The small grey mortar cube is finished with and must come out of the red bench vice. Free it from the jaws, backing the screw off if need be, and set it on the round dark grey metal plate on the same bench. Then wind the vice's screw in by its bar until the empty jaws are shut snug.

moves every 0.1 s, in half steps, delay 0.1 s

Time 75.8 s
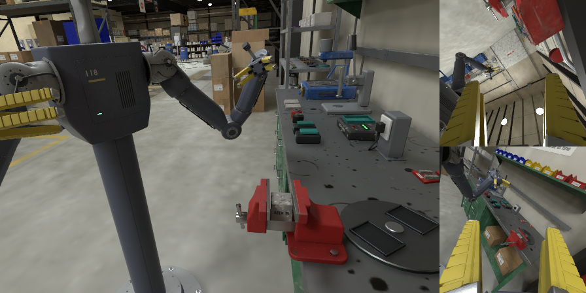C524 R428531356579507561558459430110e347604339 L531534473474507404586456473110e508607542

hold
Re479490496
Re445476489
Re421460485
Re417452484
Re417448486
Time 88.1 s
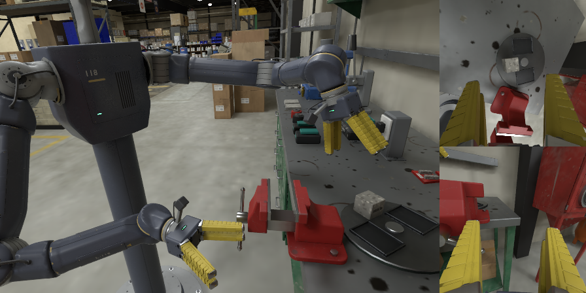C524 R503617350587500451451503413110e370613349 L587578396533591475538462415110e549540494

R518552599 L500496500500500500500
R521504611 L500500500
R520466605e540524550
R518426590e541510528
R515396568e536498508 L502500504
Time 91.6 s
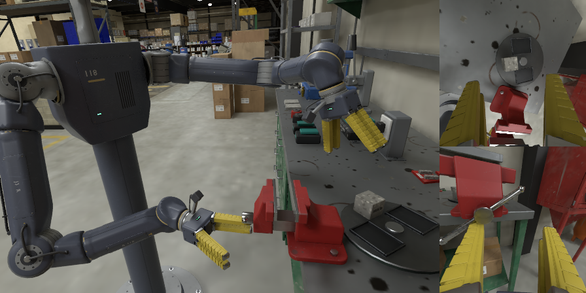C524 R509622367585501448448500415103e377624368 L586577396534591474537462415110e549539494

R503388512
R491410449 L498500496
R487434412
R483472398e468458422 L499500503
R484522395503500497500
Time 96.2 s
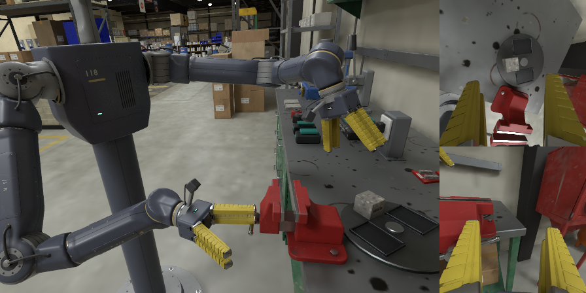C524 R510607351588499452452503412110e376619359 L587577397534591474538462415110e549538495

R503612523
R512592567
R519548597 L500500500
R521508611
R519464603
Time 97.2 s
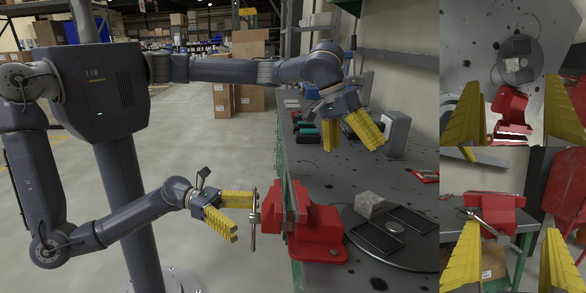C524 R514606372587501451451499413110e383627376 L587577397534591474538462416110e549538495

R484472395
R483516392
R482558401
R487594425
R496614471
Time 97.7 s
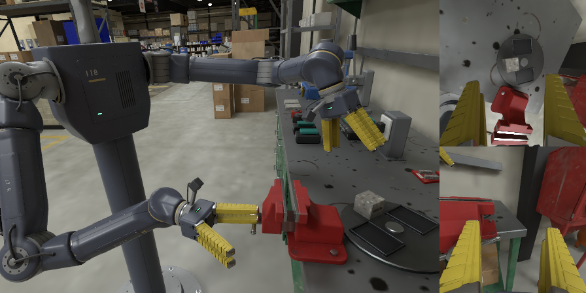C524 R512606351588500452452502412110e377621361 L587577397534591474538462415110e549538495

R504618520
R511596565
R517556598 L500500500
R519508607
R520466605
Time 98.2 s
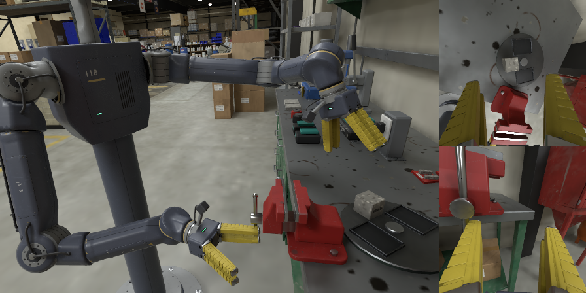C524 R513625360586499450450502414105e377627374 L586577396534591474538462415110e549538495

R519430592
R517400567 L502500504
R504388509
R493408449 L498500496
R488434413
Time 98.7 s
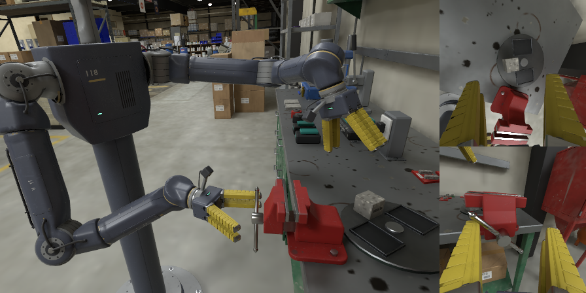C524 R516606372587501451451499413110e384628380 L587577396534591474538462416110e549538495

R485470397 L501500502
R484520395
R483558398
R487594425
R494618472 L499500498
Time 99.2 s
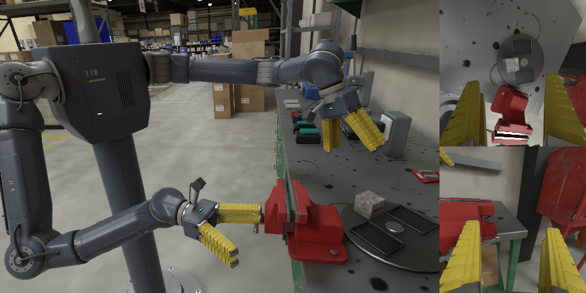C524 R513606350588499452452502412110e379622364 L587577397534591474538462415110e549538495

R503616521e495528553 L501500502
R511598565e508530567
R518554595 L500500500
R521514611
R519468603
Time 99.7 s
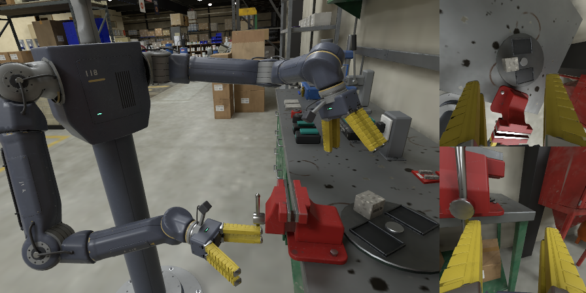C524 R515625360586499450450502414106e378628376 L586577396534591474538462415110e549538495

R518430595
R515402568 L502500504
R506384513
R494410448 L498500496
R488430413
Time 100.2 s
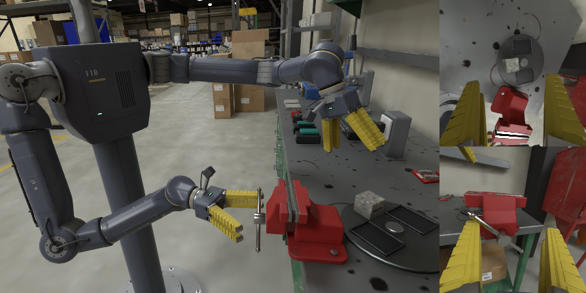C524 R517606372587501451451500413110e385629382 L587577397534591474538462416110e549538495

R483472398 L501500502
R483516392
R484556400
R488592422 L499500498
R495612469 L499500498
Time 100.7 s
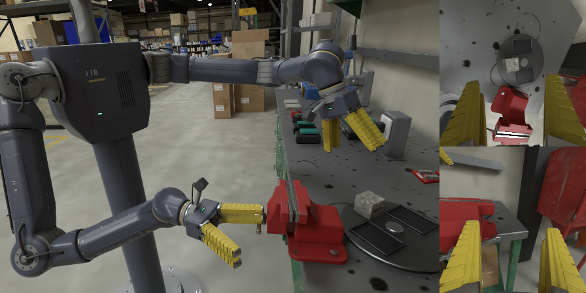C524 R515606350588500452452502412110e380623367 L587577397534591474538462415110e549538495

R503620521
R511598561 L500500500
R515564589
R517524593
R515500583 L500500500
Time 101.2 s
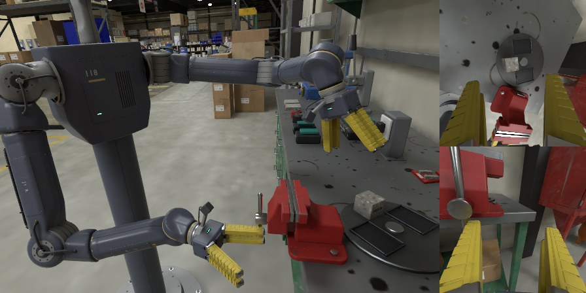C524 R516625359587499450450502413107e379629380 L586577396534591474538462415110e549538495

R514488577
R512478567 L501500502
R505468537
R504468514
R503468507 L500500500
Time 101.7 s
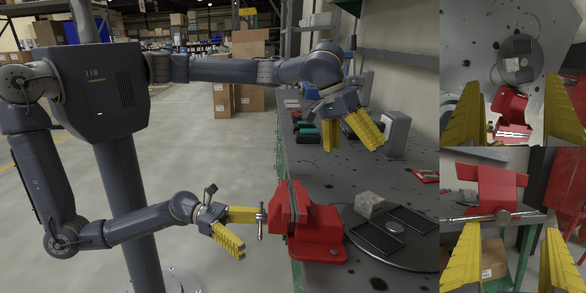C524 R519620372587500450450500413110e383631388 L587577396534591474538462416110e549538495

R502478505
R502480505
L498500501
L499500498
R502494505
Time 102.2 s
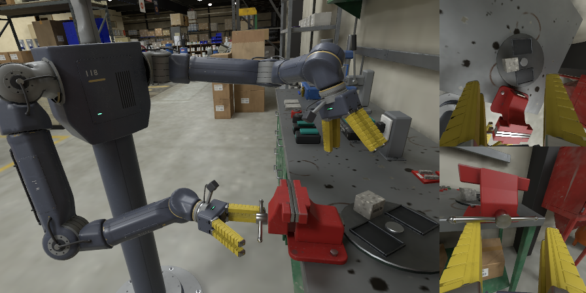C524 R519619372587501450450496413109e383631387 L587577396534591474538462415110e549538495

R502512505
R491522509
R467518510
R440502513
R422488521 L498500501
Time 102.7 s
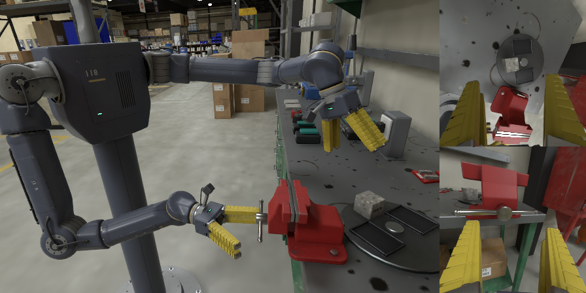C524 R515622373587500451451499413110e380632389 L587577396534591474538462415110e549538495

R422476530
R430468531
R449470527
R465478520
R481488511
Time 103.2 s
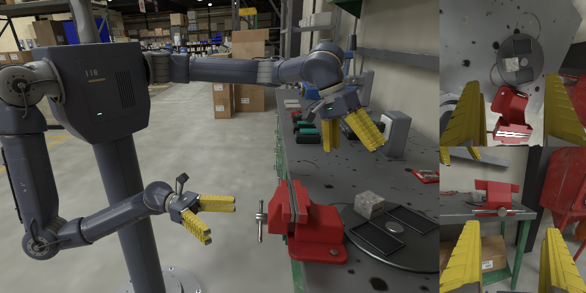C524 R497615380587500451451500413110e364634391 L587577397534591474538462415110e549538495

hold
hold
hold
hold
hold
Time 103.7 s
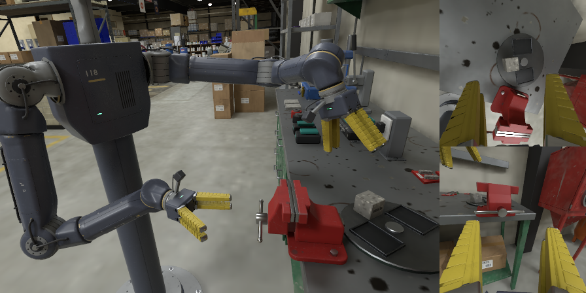C524 R496614381587500451451500413110e362634392 L587577397534591474538462415110e549538495

hold
hold
hold
hold
hold
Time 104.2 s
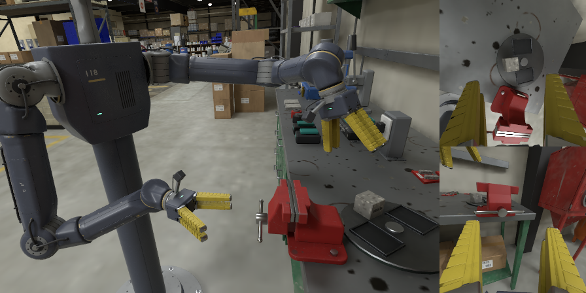C524 R496614381587500451451500413110e362634392 L587577397534591474538462415110e549538495

done
